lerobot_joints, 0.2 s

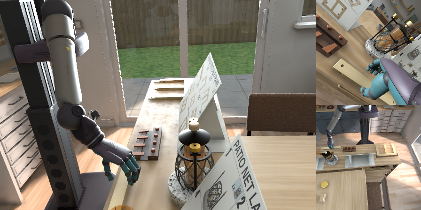R joints 68 87 -6 48 -115 -40 66, 373 -580 45, -1 -10 -100, 100 -9 0, 52, tips 15 13 124, 21 80 125, 4 81 125, -12 81 121, -27 83 110. Torso joints 917. Base. Camera 518 -1178 552, -3 91 -42, 100 0 -7
{"j1.pos": 67.7, "j2.pos": 87.1, "j3.pos": -6.4, "j4.pos": 48.0, "j5.pos": -115.3, "j6.pos": -40.3, "j7.pos": 66.3, "grip.pos": 54, "thumb_x.pos": 15.2, "thumb_y.pos": 13.5, "thumb_z.pos": 124.0, "index_x.pos": 21.2, "index_y.pos": 80.2, "index_z.pos": 125.0, "middle_x.pos": 4.2, "middle_y.pos": 80.6, "middle_z.pos": 125.4, "ring_x.pos": -12.5, "ring_y.pos": 81.0, "ring_z.pos": 121.1, "little_x.pos": -27.2, "little_y.pos": 82.6, "little_z.pos": 109.6, "t1.pos": 917.0, "forward.pos": 0.0, "left.pos": 0.0, "turn_left.pos": 0.0}

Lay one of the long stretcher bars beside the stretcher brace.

{"j1.pos": 68.2, "j2.pos": 86.6, "j3.pos": -5.0, "j4.pos": 49.7, "j5.pos": -115.3, "j6.pos": -38.9, "j7.pos": 64.5, "grip.pos": 54, "thumb_x.pos": 15.3, "thumb_y.pos": 13.2, "thumb_z.pos": 124.0, "index_x.pos": 21.2, "index_y.pos": 80.4, "index_z.pos": 125.0, "middle_x.pos": 4.2, "middle_y.pos": 80.1, "middle_z.pos": 124.7, "ring_x.pos": -12.5, "ring_y.pos": 81.2, "ring_z.pos": 121.1, "little_x.pos": -27.2, "little_y.pos": 82.8, "little_z.pos": 109.6, "t1.pos": 917.4, "forward.pos": 0.0, "left.pos": -0.2, "turn_left.pos": 0.0}
